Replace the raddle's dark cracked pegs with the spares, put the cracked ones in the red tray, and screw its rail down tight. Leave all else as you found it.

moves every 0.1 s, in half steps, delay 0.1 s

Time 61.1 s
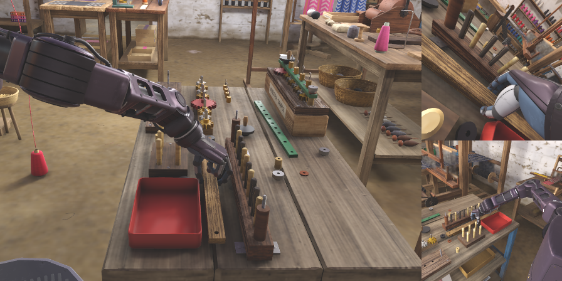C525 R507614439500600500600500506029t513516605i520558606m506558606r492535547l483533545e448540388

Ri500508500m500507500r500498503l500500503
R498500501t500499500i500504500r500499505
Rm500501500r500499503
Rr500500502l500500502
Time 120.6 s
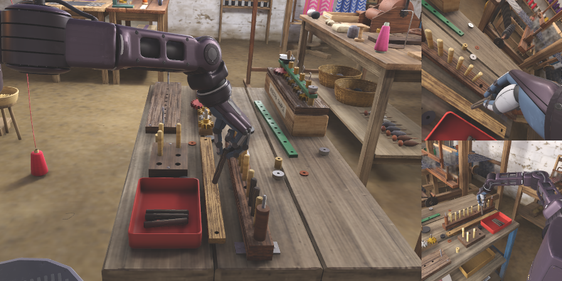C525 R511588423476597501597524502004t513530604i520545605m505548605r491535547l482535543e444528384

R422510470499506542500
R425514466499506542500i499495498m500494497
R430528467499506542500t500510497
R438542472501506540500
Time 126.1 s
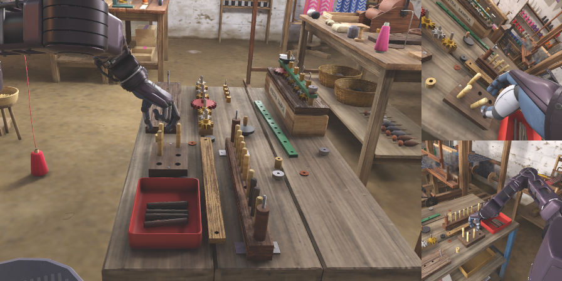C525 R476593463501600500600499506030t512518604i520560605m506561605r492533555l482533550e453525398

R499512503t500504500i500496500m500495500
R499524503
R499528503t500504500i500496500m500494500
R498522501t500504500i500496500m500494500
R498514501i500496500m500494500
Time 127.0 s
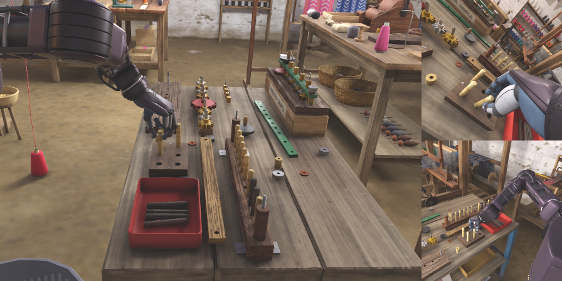C525 R476599464501600500600499506013t512525604i520552605m506549605r492533555l482533550e454528400

Rt500504500i500497500
Rt500501500i500499500
R498496501t501505498i500498499m499497498l501500499
R498484501t501509496i499496498m499495497r500500498l501500498
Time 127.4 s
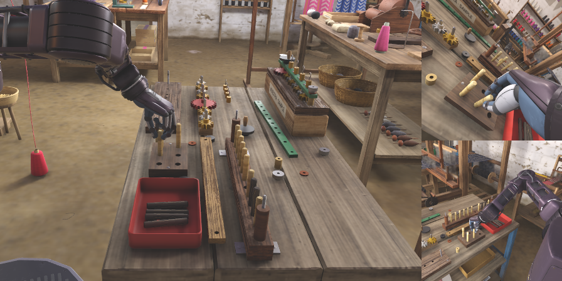C525 R476599464500600500600500506008t512528605i520549605m506548605r492533555l482533550e454528399

R501470502t501511496i499495498m499495497
R519460504t501509497i499495498r500500497l501500498
R543456503i499494498m500497499l500500498
R576462502r500500498
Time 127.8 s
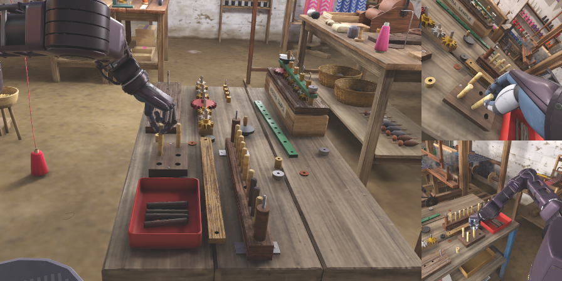C525 R477594464500600500600499506004t513531603i520549605m505545604r492533553l482533548e453526399

R599470494r500500498l500500498
R602480465m500498500r500500498e490492485
R588488434
R574494409t500508498r500500498l500501498
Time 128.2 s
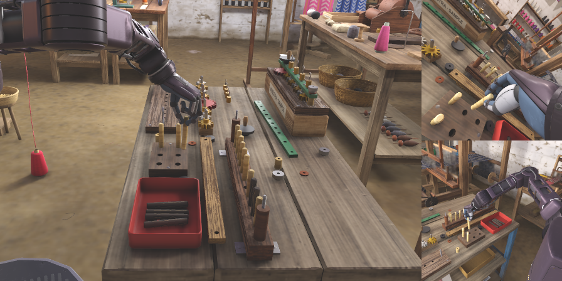C525 R493588462500600500600500506003t513531603i520549605m505545604r492533551l482533546e452524398

R566498401e469532439
R565498396
R564500397i498492498m500497499r500501499l500501499
R565500403
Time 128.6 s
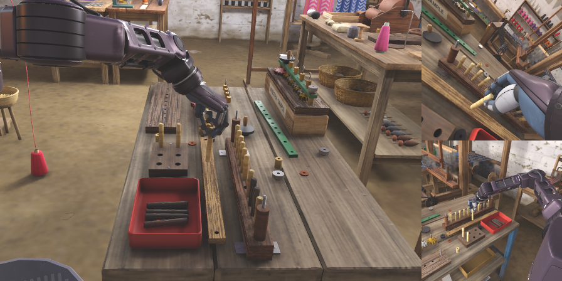C525 R507588444500600500600500506003t512531604i520549605m505545604r492533549l482534544e447528387

R566500415t500509497l500501499
R567502446
R563504475t501510497i499492497r500501499
R544510497
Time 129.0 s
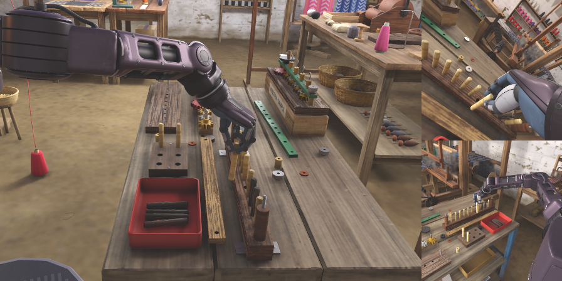C525 R520588428500600500600500506003t512531604i520548606m505544605r492534548l482535543e445530384

R524512503
R507508503
Rr499501500
hold
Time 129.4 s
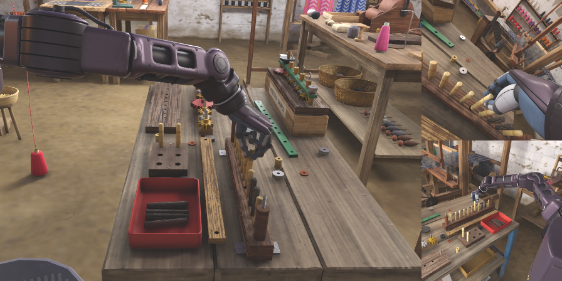C525 R527590427500600500600500506003t512531604i521548605m505544605r492535547l482535543e448531389

Rt501508497
Rm500498499
hold
Rt501509497
Rt501510497i498492497
R497498502
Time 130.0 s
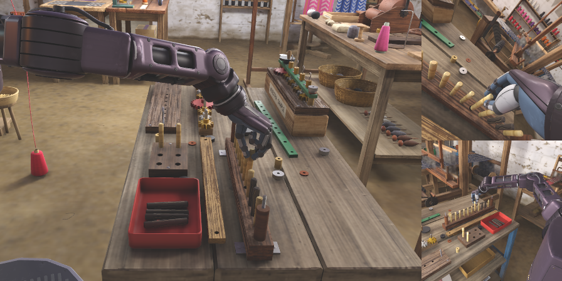C525 R527590427500600500600500506003t512531604i521548605m505544605r491536547l482535543e448531389

hold
hold
Ri498491497
hold
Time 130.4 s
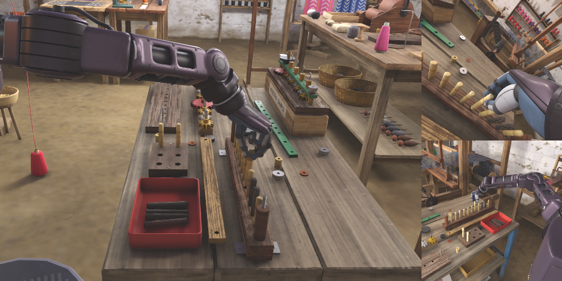C525 R526590427500600500600500506003t512531604i521548605m505544605r491536547l482535543e448531389

Ri498493497l501499501
hold
hold
Rr500501499l501499501
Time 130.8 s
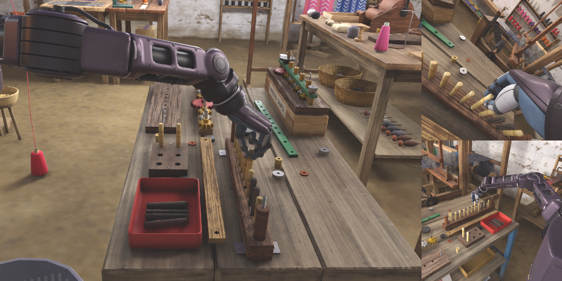C525 R526590427500600500600500506003t512531604i520548605m505544605r491536548l482534544e448531389

hold
Ri499495498
hold
hold
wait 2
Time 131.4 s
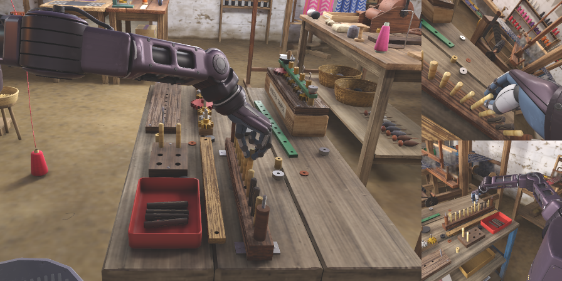C525 R526590427500600500600500506002t512532604i521549605m505544605r491536547l483534544e448531389

hold
R500500500
R499504498
R499508498
R497510499
R498510501
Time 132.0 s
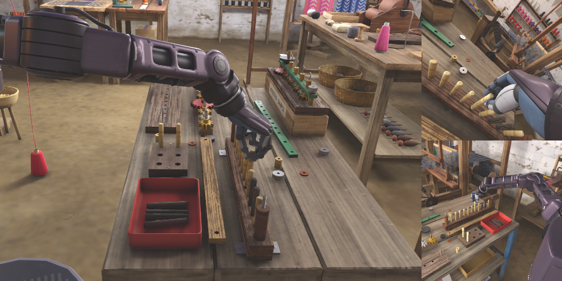C525 R527591427500600500600500506002t512532604i521549605m505544605r491536547l483534544e448531389

R497510502
R496510501
R496512501
R494512499
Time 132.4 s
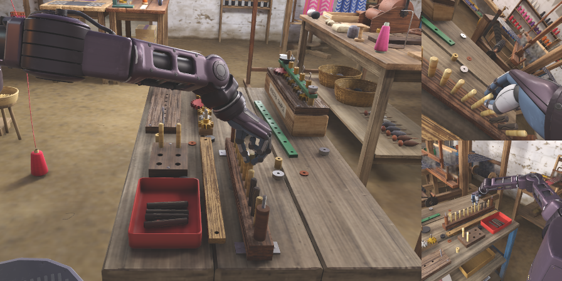C525 R526593427500600500600500506002t512532604i521549605m505544605r491536547l483534544e449532389

R496510501
R494510499
R494510499
R494510499
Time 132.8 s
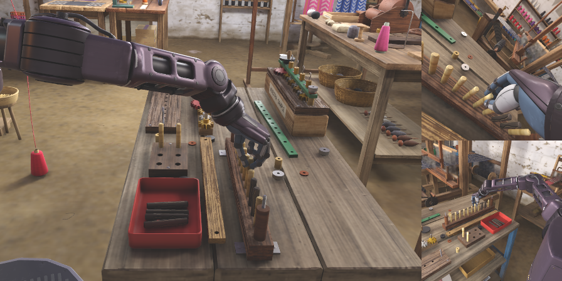C525 R526596427500600500600500506002t512532604i521549605m505544605r491536547l483534544e449533389

R496508501
hold
hold
hold
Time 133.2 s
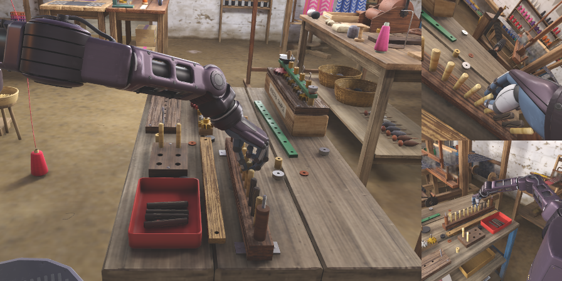C525 R526598426500600500600500506002t512532604i521549605m505544605r491536547l483534544e448534388

Rt501507498i499496498m500498499l500499501
Rt500502500i500499500m500499500l500500501
Rt500499500i500501500m500501500l500501500
Rt500497500i500503500m500503500l500501500
Rt500495500i500505500m500506500
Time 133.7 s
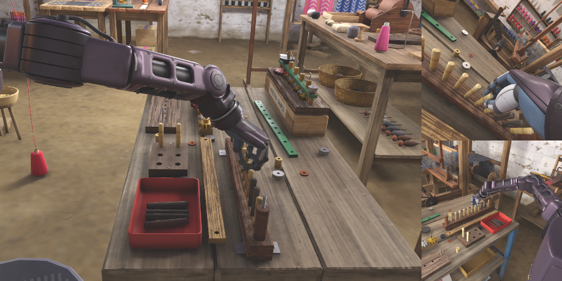C525 R526598426500600500600500506004t512531604i521550606m505545605r491536547l482533545e448534388

Rt500490500i500509500m500514500r500500503l501499502
Rt501493500i499506500m500511500r500498505l501498503
Rt501495500r500498506
Rr500499503l500500501
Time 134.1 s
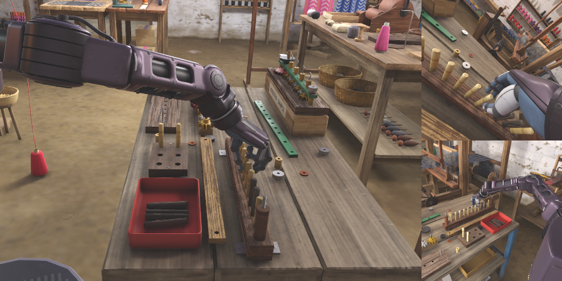C525 R526598426500600500600500506021t512523604i521557605m505556605r491536549l482533546e448534388

Rr500500502l500500501
Rr500500502l500500501
hold
R497500499l500500501
R498498489r500500501
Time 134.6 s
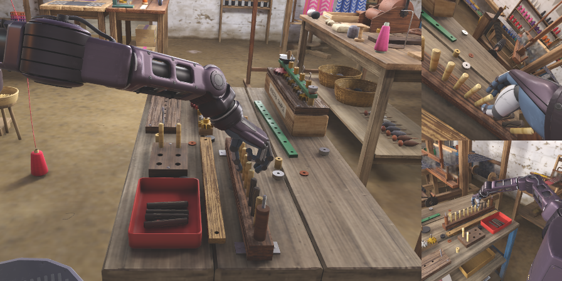C525 R526598426500600500600500506024t513521604i520558605m505558605r491535554l482532548e448534388

R498498472l500500501
R502496446r500499501
R503498428
R503498433l501501501
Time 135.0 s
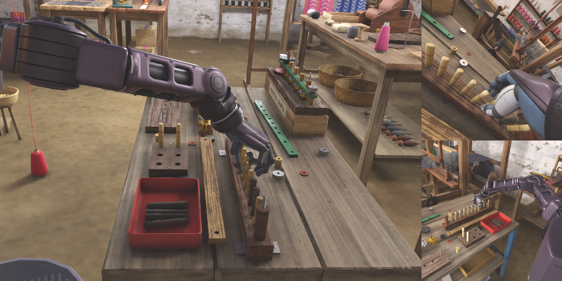C525 R526598422500600500600500506024t513521604i520558605m505558605r492534555l482532549e447534386

R501498451
R501496476
hold
hold
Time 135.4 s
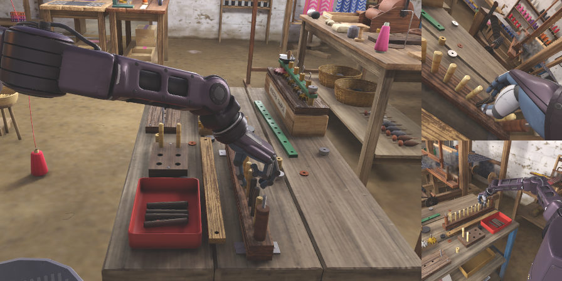C525 R527598411500600500600500506024t513521604i520558605m505558605r492534555l482533550e444535382

hold
Rt500504500i500495500m501496500
hold
Ri500495500m500496500
R497498499t500503500i499495500m500496500
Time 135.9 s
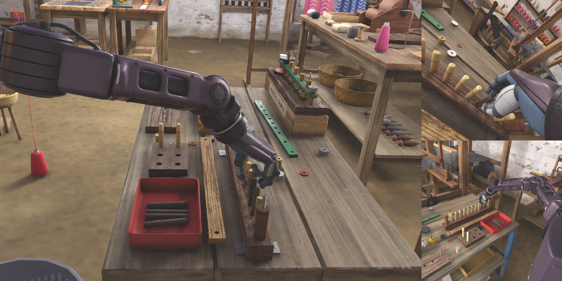C525 R527597411500600500600500506019t513524604i520554605m505555605r492534555l482533550e444535382

Rt500503500i500495500m500496500
Ri500495500m500496500
Rt500503501i500497500m500496501
Rt500503501
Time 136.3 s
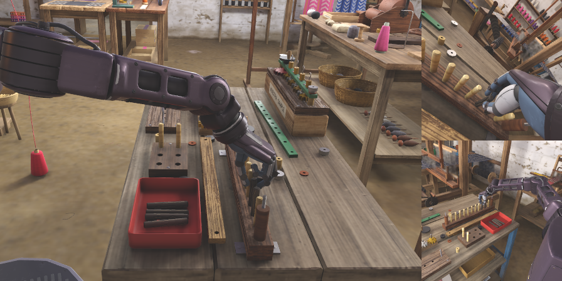C525 R527597411500600500600500506010t513527604i520549605m505551605r492534555l482533550e444535382

Rt500502500m500499500
Rt500504498i499496499m500498498
R498500501t501508496i499494498m500496497r500500498l500500498
Rt501510496i499494498m500495497
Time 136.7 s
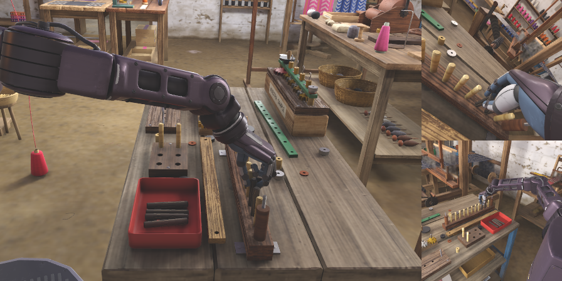C525 R527597411500600500600500506007t513528605i520548606m505549606r492534555l482533550e444535382

Rt501510497r500500497
Rl501500498
Rr500500498
Ri499495498r500500498l501500498
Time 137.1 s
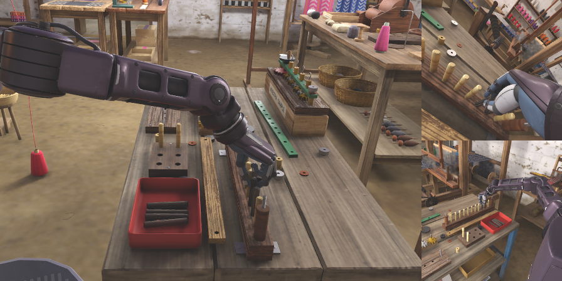C525 R527597411500600500600500506004t513530604i520546605m506548604r492534552l483533547e444535382

Rr500500498l500500498
hold
Rr500500498l500500498
hold
R498496501
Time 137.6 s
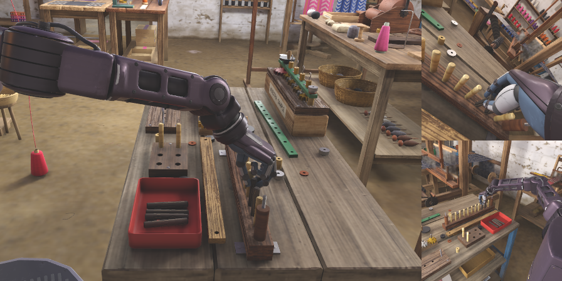C525 R527597411500600500600500506004t513530604i520545605m506548604r492533550l482533545e444535382

R498488501m499496499r500501498l500501499
R497476502
R497460502e495484496
R492450503499500503500t501510497m500494498r500501499l500501499e495480496
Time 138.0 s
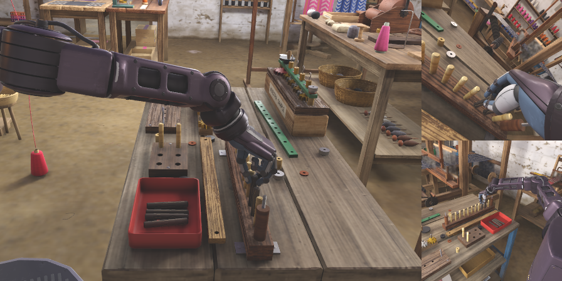C525 R527595411500600500600500506004t513530604i520545605m505548605r492534548l482534544e444535382

R469458504500502514500e489480491
R441474506500504529500
R423490508501506538500
R418498511501506540500i498495498r499501500
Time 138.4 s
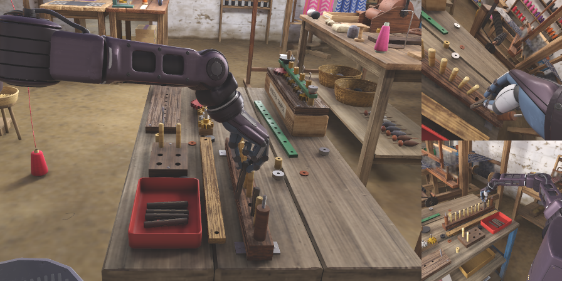C525 R520588412489599500599511504003t513531604i520545605m505548605r492535547l482535543e442531380

R417504517501506540500
R420508520499506542500
R421510522499506542500
R422514523499506542500
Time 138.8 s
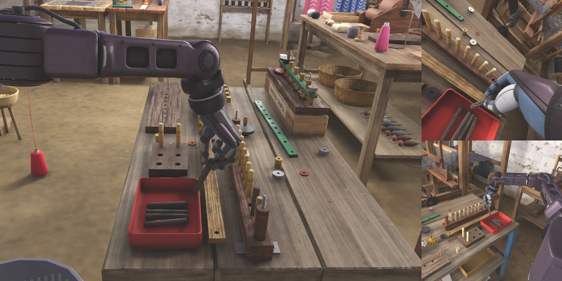C525 R504589414464593501593536500004t513531604i520545605m505548605r491536547l482535543e440530379

R427528524501506540500
R436542523501506540500
R455552516500506536500
R473552511500504529500e525510527
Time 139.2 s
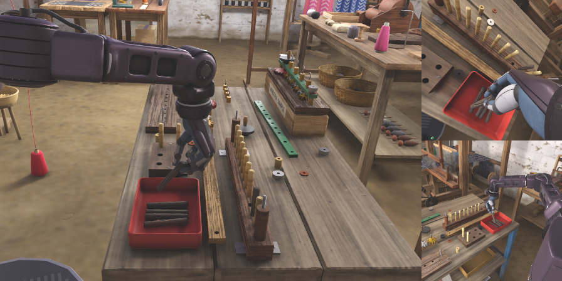C525 R490595418441581503581559497004t513531604i520545605m505548605r491536547l482535543e441531380

R488542503501502519500e520506523
R494530502499502510500
R497514502
hold
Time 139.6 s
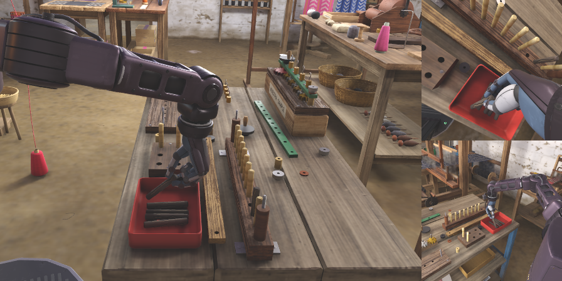C525 R488602419432573504573568495004t513531604i520545605m505548605r491536547l482535543e445533384

R498500501
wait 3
Rt501507498i499496499m500495498
Rt500502499i500499499m500498499
Rt500499500i500501500m500501500
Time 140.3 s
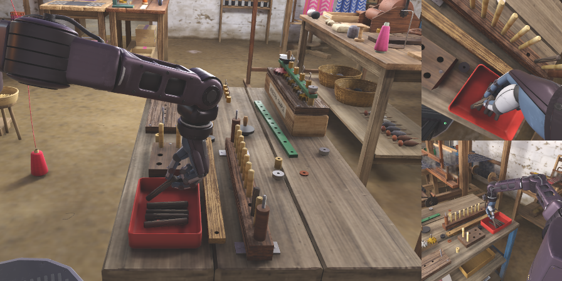C525 R488602419432573504573568495004t513530604i520545605m505548605r491536547l482535543e445533384

Rt500497500i500503500m500503500
Rt500496500i500505500m500505500
Rt500488500i501515500m500513500r500500501l500500502
Rt500491500i500513500m500510500r500498505l500499503
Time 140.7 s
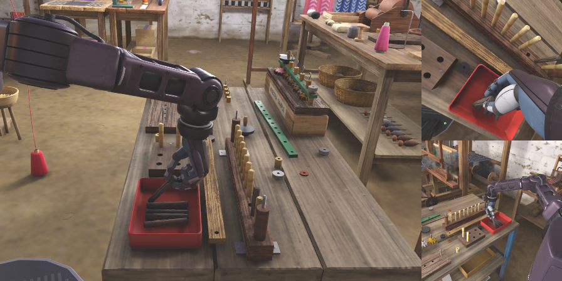C525 R488602419432573504573568495010t512527604i520548605m506551605r491536547l482535543e445533384

Rr500499504l501498505
Rl500499503
Rr500500502l500500503
Rl500500501
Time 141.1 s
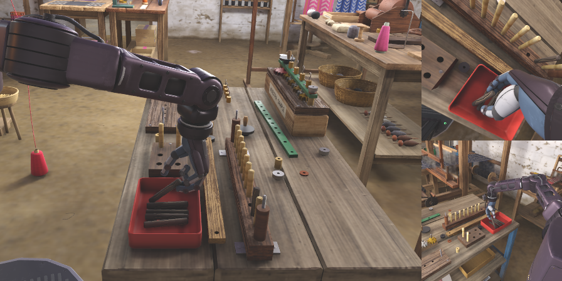C525 R488602419432573504573568495030t512519604i520561605m506561605r491534551l482533547e445533384

Rr500500502l501500501
R499498503l501500501
R507488503r500500502
R514476507l500500501
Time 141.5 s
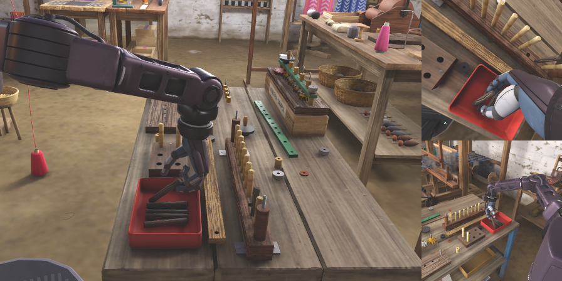C525 R488602419432573504573568495030t512518604i520561605m506561605r491534554l482533549e445533384

R518458517500498493500
R515446533501498483500r500500501
R505440554501496473500
R497446574501494466500
